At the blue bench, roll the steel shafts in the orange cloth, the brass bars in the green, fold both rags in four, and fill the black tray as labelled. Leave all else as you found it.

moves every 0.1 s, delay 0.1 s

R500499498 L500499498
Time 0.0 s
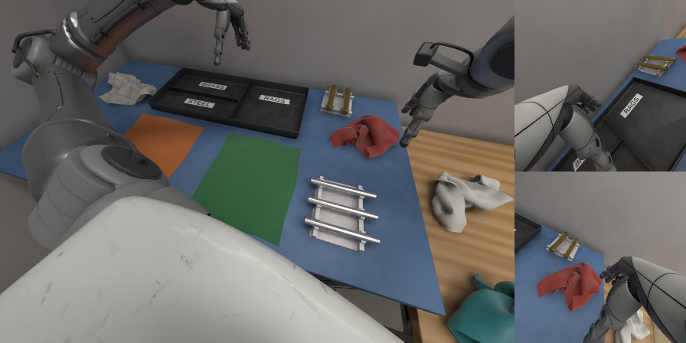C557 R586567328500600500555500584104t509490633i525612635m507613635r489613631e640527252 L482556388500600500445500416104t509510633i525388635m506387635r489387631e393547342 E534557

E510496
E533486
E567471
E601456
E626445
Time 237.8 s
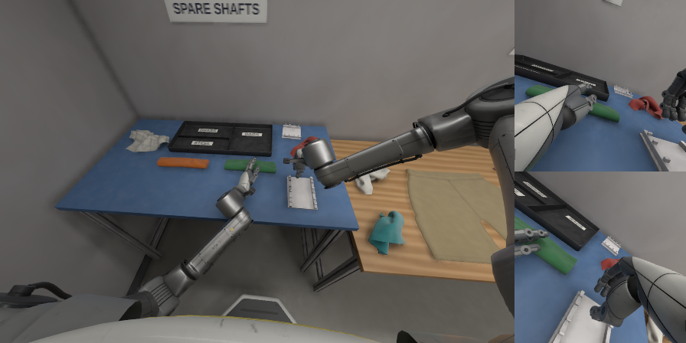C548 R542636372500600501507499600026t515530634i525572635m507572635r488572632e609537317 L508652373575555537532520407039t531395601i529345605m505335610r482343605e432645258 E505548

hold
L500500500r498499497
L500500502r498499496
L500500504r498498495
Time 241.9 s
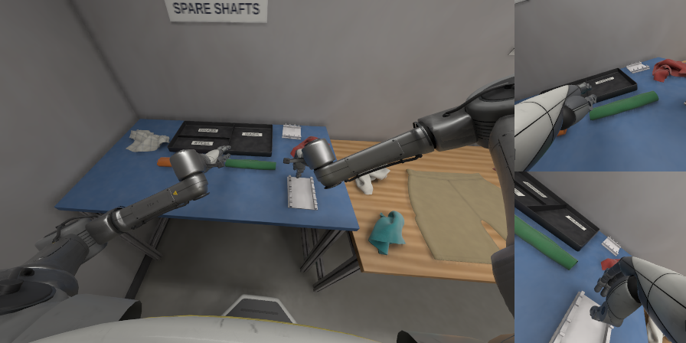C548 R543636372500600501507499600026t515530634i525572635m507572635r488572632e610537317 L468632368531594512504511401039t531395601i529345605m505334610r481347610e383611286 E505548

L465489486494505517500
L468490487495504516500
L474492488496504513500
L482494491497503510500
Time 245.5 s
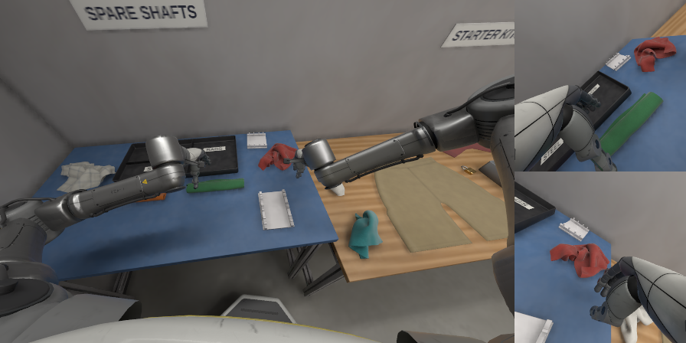C549 R542636371500600501507499600026t515530634i525572635m507572635r488572632e610536315 L447626358500600500493500400104t509510633i525387635m506387635r489387631e369592285 E505548

hold
hold
hold
hold
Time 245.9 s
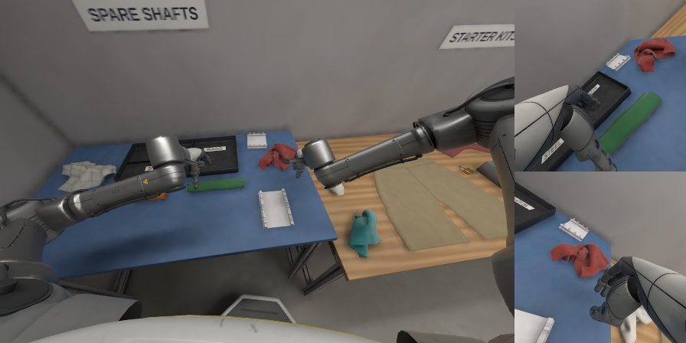C548 R543636372500600501507499600026t515530634i525572635m507572635r488572632e610537317 L447626359500600500493500400104t509510633i525387635m506387635r489387631e370592287 E505548

hold
hold
hold
Lt500499500i500502500m500501500
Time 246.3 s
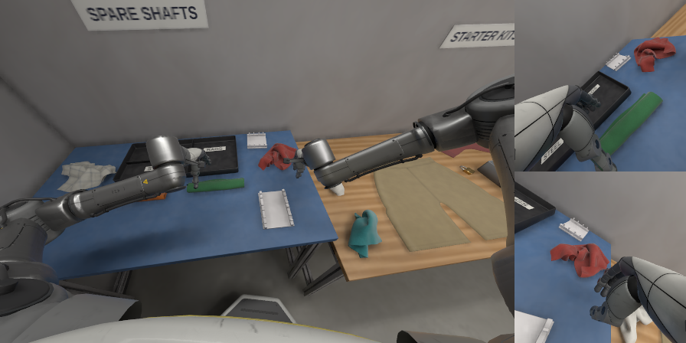C548 R543636372500600501507499600026t515530634i525572635m507572635r488572632e610537317 L447626359500600500493500400104t509510633i525387635m506387635r489387631e370592287 E505548

R501500499 L504500501t501494501i500505501m500504500r500504500
R503499498500499500500 L507500503501499500500t501491500i500508500m500508500r500507500
R505498497500498500500 L512501505501497500500t502489500i500509500m500510500r500510500
R506498497500498500500 L517502508501496500500t502489500i500510500m500511500r500510500
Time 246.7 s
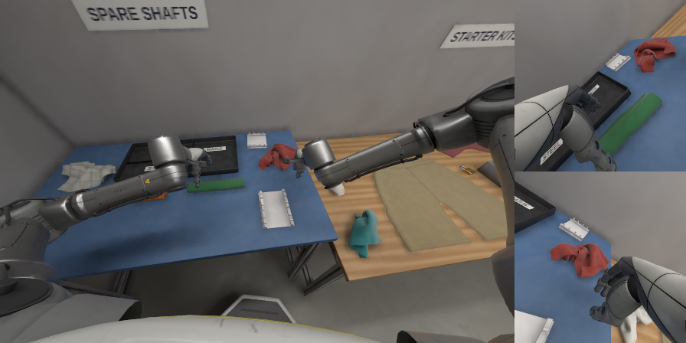C548 R543636372500600501507499600026t515530634i525572635m507572635r488572632e610537316 L448627360500600500493500400095t510504634i525393636m506392635r489391631e371593288 E505548

R508498497500498500500 L523502511502495500500t502490500i500510500m500510500r500510500
R509499497500497500500 L526504513502494501500t502490500i500510500m500510500r500510500
R509498496500496500500 L527504514502494501500t502489500i500510500m500511500r500511500
R509498496500496500500 L527504514502494501500t502489500i500510500m500511500r500511500
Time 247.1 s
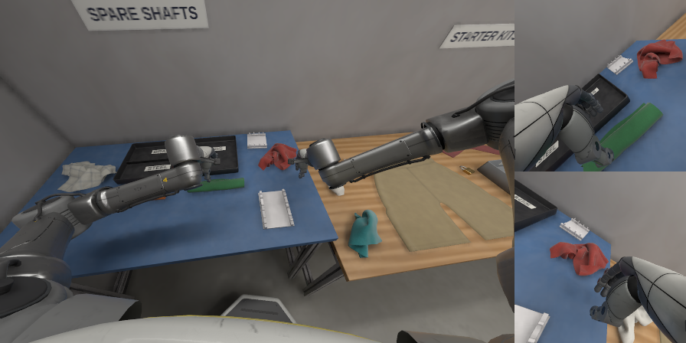C548 R546636371500600501503499600026t515530634i525572635m507572635r488572632e614536314 L457629365500600502501502400065t512489634i525408635m506407635r489406631e383600298 E505548

R509498496500497500500 L526503513503494500500t502490500i500511500m500511500r500511500
R508498496500497500500 L526503513503494500500t501491501i500511500m500511500r500511500
R508498496500497500500 L525504513503494500500t501492501i500511500m500511500r500511500
R508498497500497500500 L526504514502494500500t501492500i500505500m500505500r500505500e530505518
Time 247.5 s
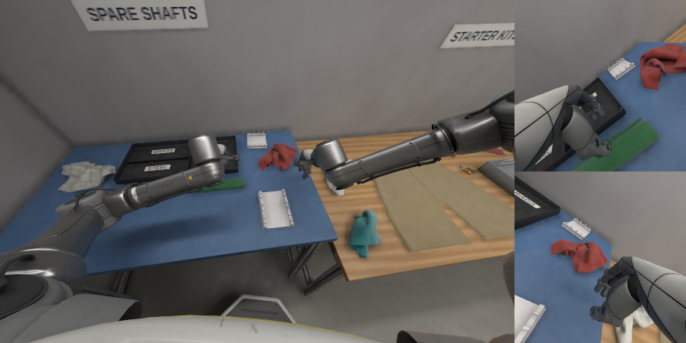C548 R549635370500600501498499600026t515530634i525572635m507572635r488572632e617535312 L466630371499600505509505400042t514478634i525420635m506419635r489418631e392604303 E505548

R508498497500497500500 L526504514502494500500t500497500i500505500m500505500r500505500
R508497497500497500500 L526504514502494501500t500500499i500501500m501500500r500504500
R508498496500497501500 L525504513503494500500t500493498i500505499m500503499
R508498496500497501500e505496495 L526504513503494500500t500499500i500501500m500501500r500501500
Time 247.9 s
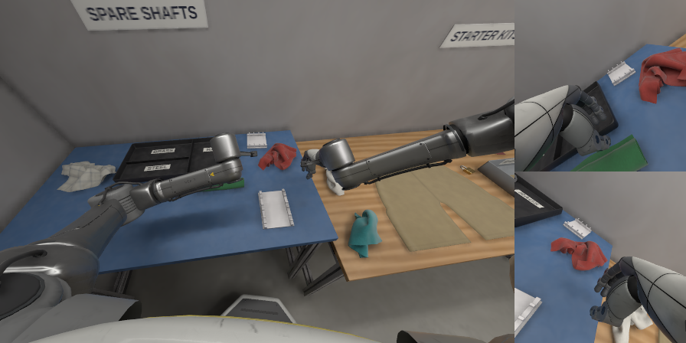C548 R552634369500600501493499600026t515530634i525572635m507572635r488572632e621534308 L478632378498600507518507402029t515472634i525427635m507426635r489427631e408606311 E505548

R508498496500497500500e504495496 L525504513503494500500t500497500i500503500
R507497497500496500500e504496496 L525504513502495500500t500490497i499507498m500503499
R507498497499497500500e504499496 L524504513502495500500t500501500i500499500m500501500
R506498497500498500500 L523505513502495500500t499504501
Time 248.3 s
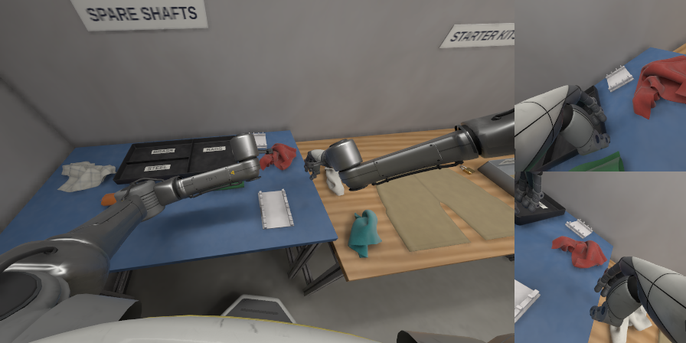C548 R556634368500600500488499599026t515530634i525572635m507572635r488572632e623533306 L489635385497599510526510404017t516464632i524433634m506429634r489427631e421607316 E505548

R504499497500498500500 L521506513502497500500
R502499498 L519507512502498500500
L516508512
L515510511
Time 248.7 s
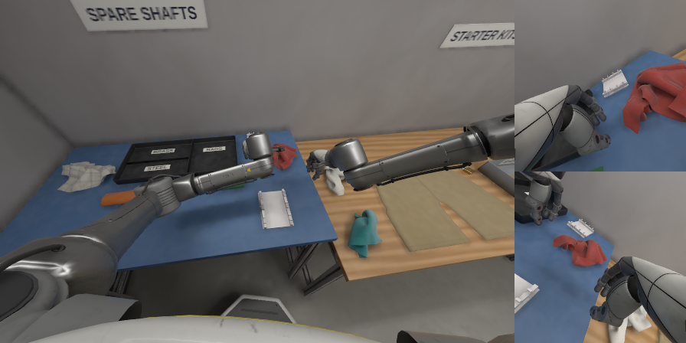C548 R557634367500600500486500599026t515530634i525572635m507572635r488572632e624533305 L496637390496599511530512405026t515470634i525428635m506429635r489427631e428607318 E505548

L514510511
L513509510
L511509508
L508509505e510497503
